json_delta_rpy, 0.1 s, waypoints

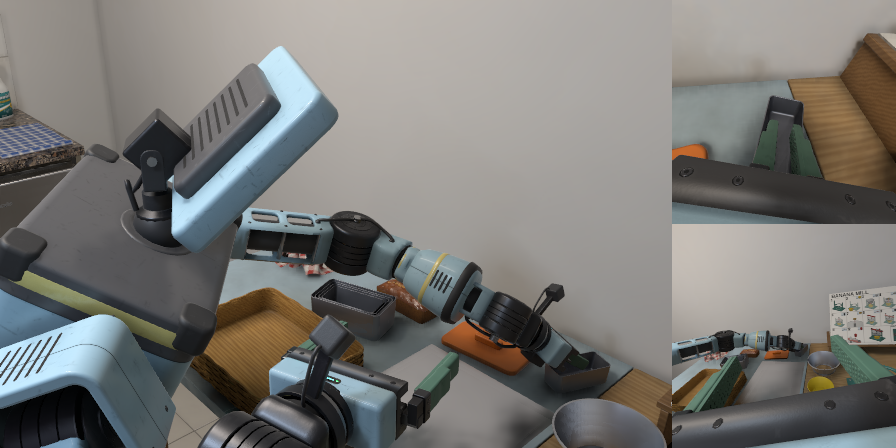R 395 -263 426, 56 83 -7, 83 -56 6, 110. L 805 236 55, 77 24 -59, 29 -96 -1, 16. Base. Camera 327 -813 809, 2 91 -41, 100 -2 0

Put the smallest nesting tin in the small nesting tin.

{"right": {"position": {"x": -0.6, "y": -0.3, "z": 0.4}}, "left": {"position": {"x": 3.2, "y": 0.5, "z": -5.1}, "rotation": {"roll": 0.0, "pitch": -0.3, "yaw": -0.6}}, "base": {"forward": -0.5, "left": 0.4, "turn_left": 0.0}}
